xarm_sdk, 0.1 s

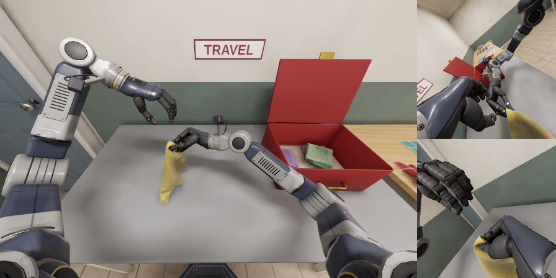R 475 126 1047, -36 88 -33, 93 38 0, 0, tips 16 40 125, 20 53 126, 3 50 125, -13 47 122, -28 49 109. L 490 148 1154, 0 -25 -97, -2 97 -25, 41, tips 15 -19 124, 21 -75 125, 4 -75 125, -13 -75 122, -27 -77 109. Base. Head 0 42. Camera 118 1 1406, 74 0 -67, 0 -100 0
right.set_servo_cartesian([475.5, 126.2, 1046.8, 179.7, -70.9, 112.5])
right.set_gripper_position(0)
right.move_thumb(15.5, 40.2, 124.8)
right.move_index(20.2, 52.7, 126.3)
right.move_middle(3.4, 50.3, 125.0)
right.move_ring(-13.0, 46.9, 121.5)
right.move_little(-27.6, 49.0, 109.2)
left.set_servo_cartesian([489.7, 148.2, 1153.8, -165.3, -0.4, -179.1])
left.set_gripper_position(362)
left.move_thumb(15.2, -18.9, 124.1)
left.move_index(20.9, -74.7, 125.3)
left.move_middle(4.1, -74.8, 125.1)
left.move_ring(-12.5, -74.9, 121.6)
left.move_little(-27.4, -76.9, 109.1)
base.move(0.0, 0.0, 0.0)
head.move(0.0, 42.0)

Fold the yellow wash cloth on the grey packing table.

right.set_servo_cartesian([476.9, 115.3, 1055.8, 176.8, -66.0, 115.7])
right.move_thumb(20.3, 75.7, 105.3)
right.move_index(19.3, 30.4, 116.0)
right.move_middle(4.5, 41.4, 119.9)
right.move_little(-28.0, 49.4, 109.1)
left.set_servo_cartesian([489.9, 157.8, 1162.2, -165.4, -1.9, -175.6])
left.set_gripper_position(366)
left.move_thumb(14.6, -18.4, 124.4)
left.move_index(20.9, -74.5, 125.3)
left.move_middle(4.1, -74.7, 125.2)
left.move_ring(-13.0, -74.9, 121.6)
left.move_little(-27.3, -77.0, 109.1)
base.move(0.0, -0.1, 0.0)
